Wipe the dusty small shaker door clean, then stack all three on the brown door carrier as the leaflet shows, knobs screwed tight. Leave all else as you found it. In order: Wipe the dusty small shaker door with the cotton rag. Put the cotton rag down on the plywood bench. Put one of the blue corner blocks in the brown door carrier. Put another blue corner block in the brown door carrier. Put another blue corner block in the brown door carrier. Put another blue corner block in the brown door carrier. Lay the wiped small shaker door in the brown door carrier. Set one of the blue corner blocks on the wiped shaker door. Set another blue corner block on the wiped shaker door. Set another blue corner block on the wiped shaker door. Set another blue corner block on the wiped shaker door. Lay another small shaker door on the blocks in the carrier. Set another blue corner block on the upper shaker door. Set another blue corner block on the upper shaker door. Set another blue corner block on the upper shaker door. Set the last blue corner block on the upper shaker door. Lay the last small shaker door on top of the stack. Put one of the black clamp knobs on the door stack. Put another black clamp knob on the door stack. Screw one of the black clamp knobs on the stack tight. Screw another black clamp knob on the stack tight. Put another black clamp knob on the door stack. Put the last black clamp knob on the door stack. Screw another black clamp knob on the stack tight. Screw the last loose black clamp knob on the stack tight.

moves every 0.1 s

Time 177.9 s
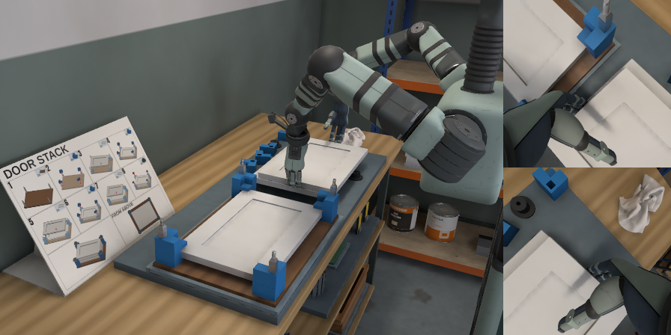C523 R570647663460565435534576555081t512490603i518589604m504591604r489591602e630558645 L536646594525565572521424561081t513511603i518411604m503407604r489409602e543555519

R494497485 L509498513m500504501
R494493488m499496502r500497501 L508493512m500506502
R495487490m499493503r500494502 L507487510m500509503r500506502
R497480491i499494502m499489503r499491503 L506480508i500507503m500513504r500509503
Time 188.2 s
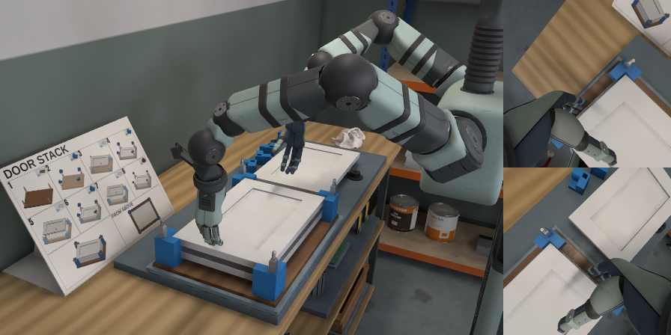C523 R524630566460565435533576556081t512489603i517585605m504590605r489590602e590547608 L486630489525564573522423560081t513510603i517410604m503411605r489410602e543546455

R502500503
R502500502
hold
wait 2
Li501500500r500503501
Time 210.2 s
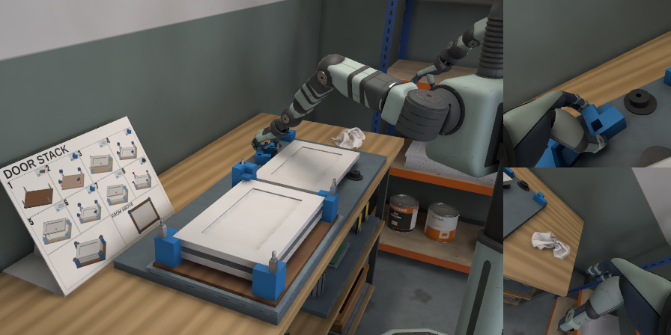C523 R658621712500600500433500575081t512489603i517585605m504590605r489590602e712534645 L516663672510591539597500474046t513492605i520433605m505432605r492466552e558575595

L500489499r500500498
L500479499r500500498
L500476498
L500480498r500499498
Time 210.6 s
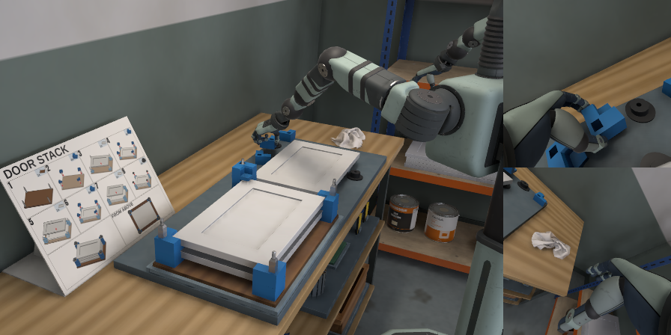C523 R658621712500600500433500575081t512489603i517585605m504590605r489590602e712534645 L516655672510591539597500474046t513492605i520433605m506432605r492466550e558570594

L500487498
L499494498
Lr500499498
L500499499
hold
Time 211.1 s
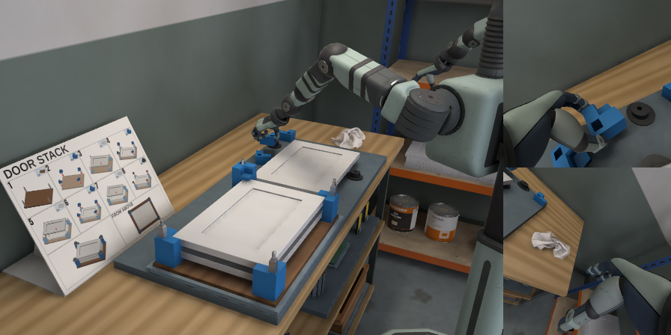C523 R658621712500600500433500575081t512489603i517585605m504590605r489590602e712534645 L516653672510591539597500474046t513492605i520433605m506432605r492464547e558567593

hold
L495494482501506500500
L489488465501512500500
L484482451501516499500
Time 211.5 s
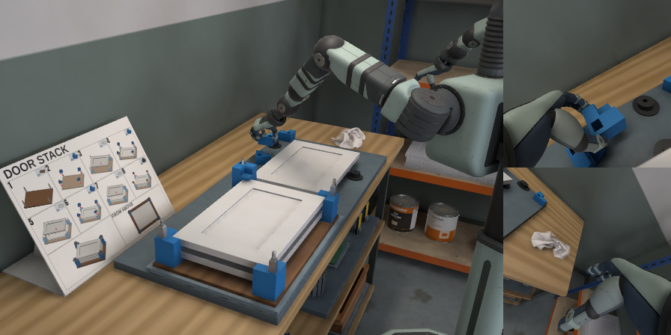C523 R658621712500600500433500575081t512489603i517585605m504590605r489590602e712534645 L514649663514591538593501463046t513492605i520433605m506432605r492464547e553561587

L482480444500519499500
L482479440500521499500
L483479441501521499500
L483479441501522499500
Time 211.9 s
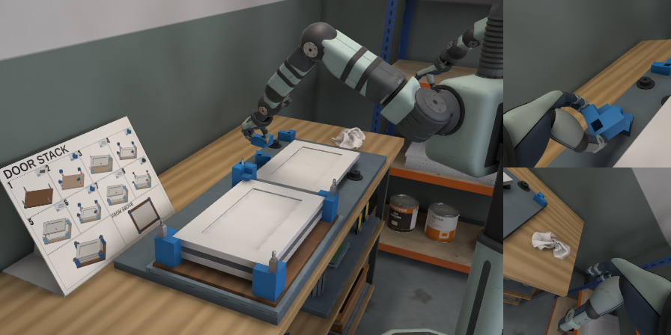C523 R658621712500600500433500575081t512489603i517585605m504590605r489590602e712534645 L508642640524591534580500441046t513492605i520433605m506432605r492464547e543550564

L482479441500522499500
L482479442500521499500
L482479442500521499500
L482479442500521499500
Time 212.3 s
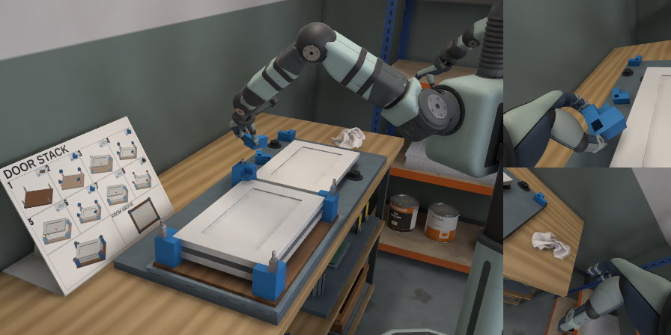C523 R658621712500600500433500575081t512489603i517585605m504590605r489590602e712534645 L501632612535591523555500416046t513492605i520433605m506432605r492464547e538547543

L483480444500520499500
L486484453500517499500
L490488466500513499500
L495493481
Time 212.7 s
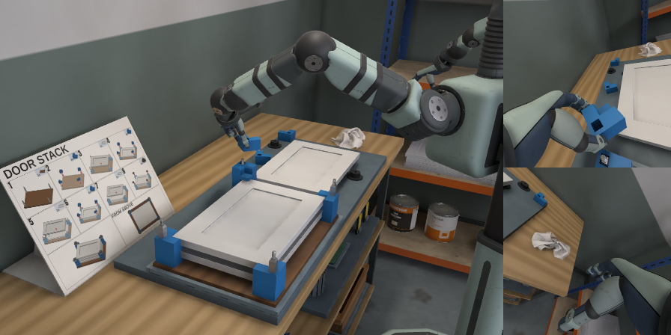C523 R658621711500600500433500575081t512489603i517585605m504590605r489590602e712534646 L496626594541590515535500406046t513492605i520433605m506432605r492464547e537550531

L499497494499502500500
L501498499
hold
hold
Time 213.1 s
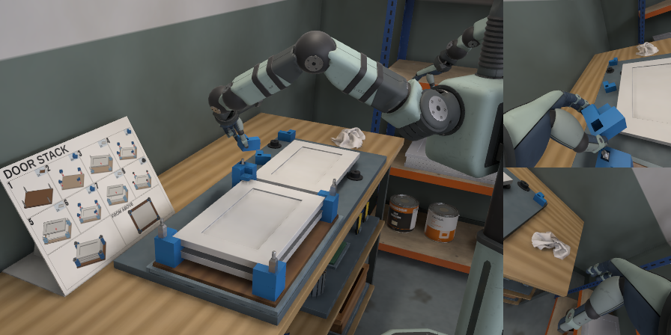C523 R658621712500600500433500575081t512489603i517585605m504590605r489590602e712534646 L496626593541590514534499406046t513492605i520433605m506432605r492464547e537550531

B500500506
B500500516
B500500528
B501500539
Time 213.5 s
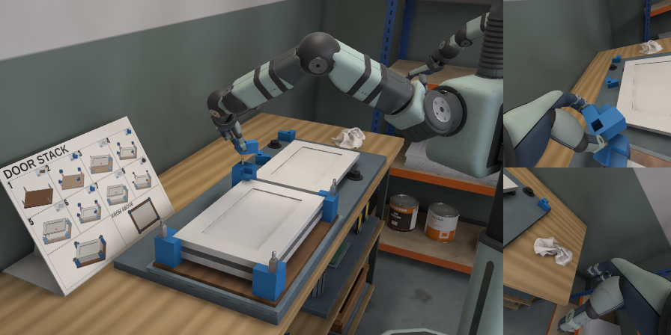C523 R649621712500600500429500571081t512489603i517585605m504590605r489590602e708534648 L494626584540590517540499408046t513492605i520433605m506432605r492464547e538550525

B501500549
B501500558
B501501565
B501501571
